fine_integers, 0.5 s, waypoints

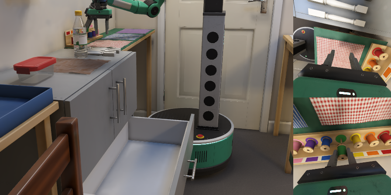R 630 124 882, 47 6 -88, -11 99 0, 30. L 471 290 885, 0 1 -100, 100 1 0, 49. Base. Camera -172 2040 1127, 21 -92 -32, -98 -22 0
62974,12400,88170,-1466,26487,420,2996,47071,29040,88517,-22030,-22319,-33,4880,0,0,0

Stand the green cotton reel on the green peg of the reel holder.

62974,12400,86970,-1391,26550,344,2544,47171,28992,88530,-22026,-22314,-46,4880,42,-4,0
